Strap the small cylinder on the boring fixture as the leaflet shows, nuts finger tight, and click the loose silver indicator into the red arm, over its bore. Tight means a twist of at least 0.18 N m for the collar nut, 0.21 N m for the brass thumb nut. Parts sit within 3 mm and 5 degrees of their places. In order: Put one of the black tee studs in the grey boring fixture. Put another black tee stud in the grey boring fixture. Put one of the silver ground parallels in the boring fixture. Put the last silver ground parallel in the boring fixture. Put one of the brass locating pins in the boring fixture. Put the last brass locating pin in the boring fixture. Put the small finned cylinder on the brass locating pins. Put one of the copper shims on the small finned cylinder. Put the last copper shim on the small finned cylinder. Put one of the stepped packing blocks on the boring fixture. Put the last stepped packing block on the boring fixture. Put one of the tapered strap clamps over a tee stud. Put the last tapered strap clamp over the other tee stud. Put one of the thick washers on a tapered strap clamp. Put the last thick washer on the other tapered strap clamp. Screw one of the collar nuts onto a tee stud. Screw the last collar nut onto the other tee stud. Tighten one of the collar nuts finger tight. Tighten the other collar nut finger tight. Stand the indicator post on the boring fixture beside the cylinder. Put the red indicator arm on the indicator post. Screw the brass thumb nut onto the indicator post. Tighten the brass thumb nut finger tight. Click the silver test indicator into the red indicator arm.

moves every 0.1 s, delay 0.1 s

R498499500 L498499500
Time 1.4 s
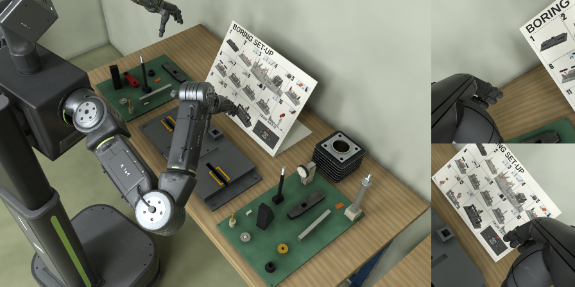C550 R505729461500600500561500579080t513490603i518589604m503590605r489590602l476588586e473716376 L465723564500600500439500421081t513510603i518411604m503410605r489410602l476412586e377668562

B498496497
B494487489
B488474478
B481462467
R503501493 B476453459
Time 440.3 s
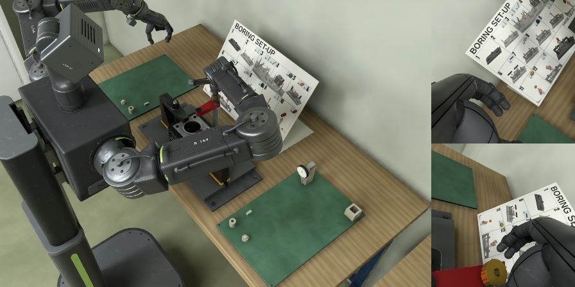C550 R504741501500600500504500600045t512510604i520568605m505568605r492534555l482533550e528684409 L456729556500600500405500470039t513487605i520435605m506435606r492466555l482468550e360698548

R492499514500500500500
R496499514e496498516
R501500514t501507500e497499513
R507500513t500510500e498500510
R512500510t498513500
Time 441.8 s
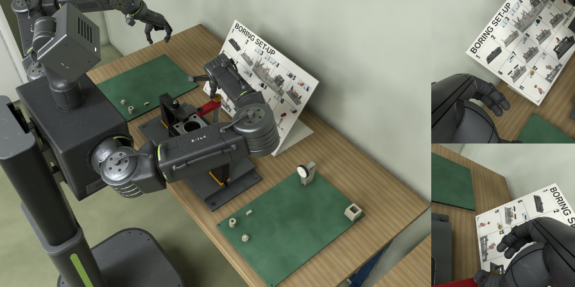C550 R504741503500600500504500600033t524522603i520568605m505568605r492534555l482533550e528684409 L455729556500600500405500470039t513487605i520435605m506435606r492466555l482468550e360697548

Rt474496498
R506501497t474495497
Rt476498496
hold
Rt507499502
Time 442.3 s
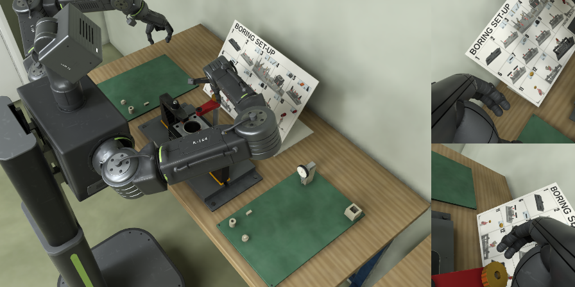C550 R505742502500600500504500600041t496514601i520568605m505568605r492534555l482533550e528684409 L457729556500600500405500470039t513487605i520435605m506435606r492466555l482468550e360697548

Rt515497503
R497498497t516498503
R497499498t511499501
R497499499t509501501
Rt508502501
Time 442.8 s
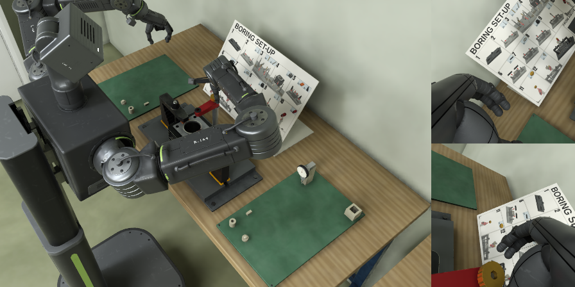C550 R504742502500600500504500600046t509509604i520568605m505568605r492534555l482533550e528684409 L456729556500600500405500470039t513487605i520435605m506435606r492466555l482468550e359697548

hold
Rt504504500
R499499499t502505500
hold
Rt501506500
R497499500t500506500
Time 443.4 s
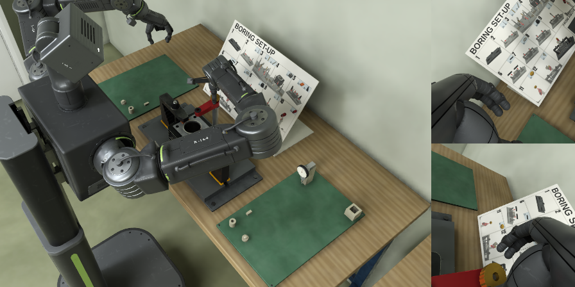C550 R504741502500600500503500600046t515509605i520568605m505568605r492534555l482533550e528684409 L456729556500600500405500470039t513487605i520435605m506435606r492466555l482468550e359697548

R492499502t500506500
R489499506t500507499
R489499510e496496513
R492499513t501508499
R498500514
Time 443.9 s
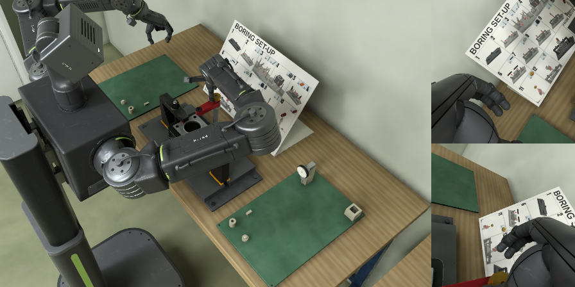C550 R501741504500600500504500600043t515512604i520568605m505568605r492534555l482533550e527683412 L456729556500600500405500470039t513487605i520435605m506435606r492466555l482468550e359697548

R504500513t498504500
R510500509
R513500505t497501500
R515500499t495499500
R515500494t494498500
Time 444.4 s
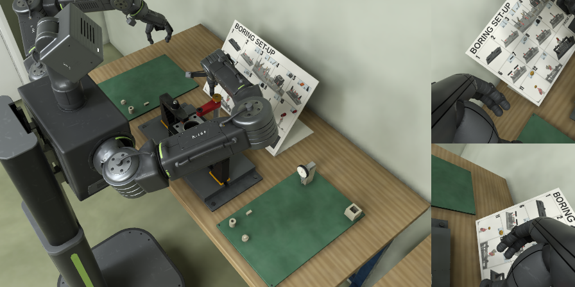C550 R503741509500600500504500600037t518517604i520568605m505568605r492534555l482533550e527684415 L456729556500600500405500470039t513487605i520435605m506435606r492466555l482468550e360697548

R513500488t491495500
R510501484t490491500
R504501481t488486501
R499502481t487480501
R492502482t488474502
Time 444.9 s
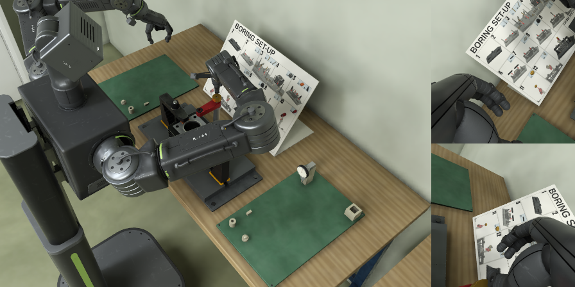C550 R506741505501600500504499600027t510528601i520568605m505568605r492534555l482533550e528684410 L456729556500600500405500470039t513487605i520435605m506435606r492466555l482468550e360697548

R487503487t494471502
R483502493t501471501e498496504
R483500501t507481500
R487499509t508503501
R493500513t508511501
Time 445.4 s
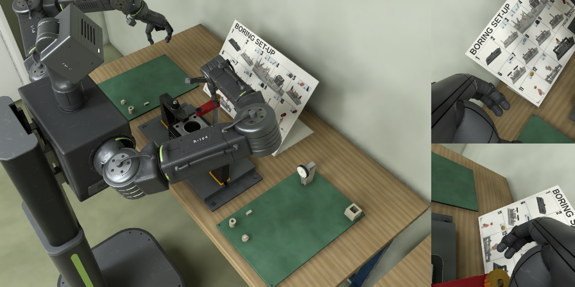C550 R501741503501600500504500600058t507497603i520568605m505568605r492534555l482533550e527683411 L456729556500600500405500470039t513487605i520435605m506435606r492466555l482468550e359697547

R499500513t506513501
R504500511t503509500
R509499509t500508500
R513500506t498509500
R516500501t495510500
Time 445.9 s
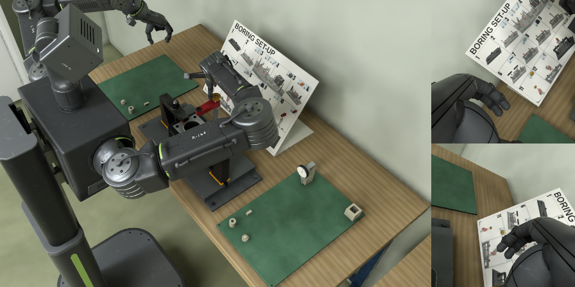C550 R502741508500600500504500600049t519506604i520568605m505568605r492534555l482533550e527683415 L456729556500600500405500470039t513487605i520435605m506435606r492466555l482468550e360697548

R516500496t492510500 L501500499
R515500490t490511500
R512501487t485511500
R507501484t482509499
R502501484500499500500t480507499
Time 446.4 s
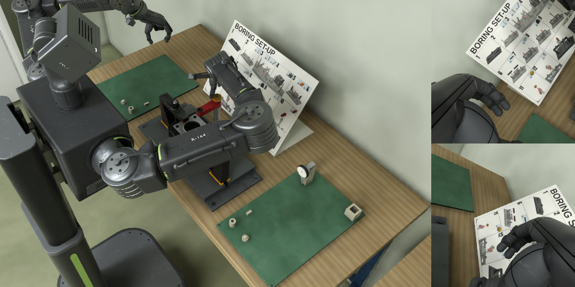C550 R505741506500600500504500600040t528515604i520568605m505568605r492534555l482533550e528684411 L455729556500600500405500470039t513487605i520435605m506435606r492466555l482468550e360697548

R498502486t477503499e501496491
R494502490t476498499
R491502495t475494499
R490501501t475493498
R492500507t477495497
